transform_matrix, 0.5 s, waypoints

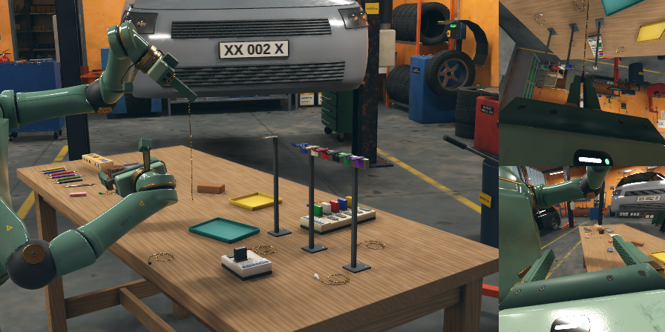R 427 -62 254, -29 96 4, 94 28 19, 110. L 597 13 409, 74 -1 -68, 7 100 6, 7. Base. Camera 422 -1546 595, 19 95 -23, 98 -20 -2
right matrix: -0.169 0.941 -0.292 0.427 -0.098 0.279 0.955 -0.062 0.981 0.190 0.045 0.254; gripper: 0.110
left matrix: -0.672 0.068 0.738 0.597 0.087 0.996 -0.012 0.013 -0.736 0.056 -0.675 0.409; gripper: 0.007
base: 0.000 0.000 0.000

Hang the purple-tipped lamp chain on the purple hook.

right matrix: -0.170 0.941 -0.292 0.426 -0.098 0.279 0.955 -0.062 0.981 0.191 0.045 0.254
left matrix: -0.673 0.071 0.736 0.597 0.092 0.996 -0.012 0.014 -0.734 0.060 -0.677 0.409; gripper: 0.000
base: 0.056 -0.027 -0.036
